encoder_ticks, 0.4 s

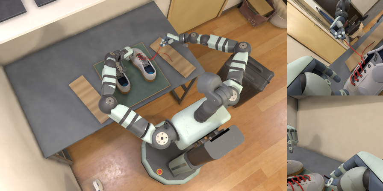R joints 103 59 58 97 -4 -17 -42, 575 -151 924, 2 79 -62, 92 23 31, 0, tips 12 36 105, 14 44 106, 5 38 54, -8 36 48. L joints 106 33 68 75 24 -37 -95, 597 62 927, 5 -29 -96, -27 92 -29, 9, tips 13 -24 104, 13 -55 105, 5 -37 63, -8 -34 56. Torso joints 641. Base. Camera -35 455 2260, 26 -23 -94, -52 -85 6
3222,2719,2703,3152,1998,1856,1573,0,12,36,105,14,44,106,5,38,54,-8,36,48,3249,2422,2824,2897,2319,1624,968,9,13,-24,104,13,-55,105,5,-37,63,-8,-34,56,641,0,0,2048

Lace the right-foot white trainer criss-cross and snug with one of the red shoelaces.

3248,2679,2644,3085,2013,1724,1420,0,13,45,102,16,35,102,5,38,54,-8,35,49,3249,2422,2824,2897,2319,1624,968,9,13,-23,104,13,-56,105,5,-37,62,-8,-34,55,641,0,0,2048
